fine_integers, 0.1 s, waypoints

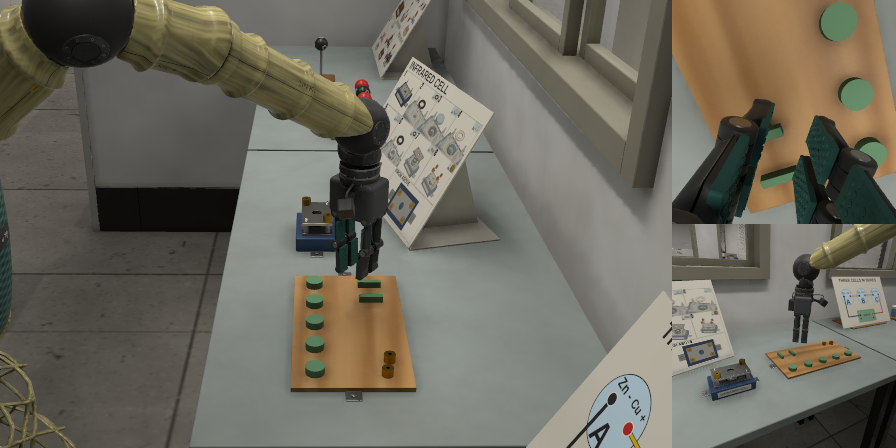R 789 -81 93, 0 1 -100, -79 61 0, 26. Camera 681 -1275 728, 6 90 -43, 100 -5 2
78914,-8144,9314,-13894,28101,107,2626

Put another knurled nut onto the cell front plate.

79690,-11109,9139,-14759,27629,-61,2627
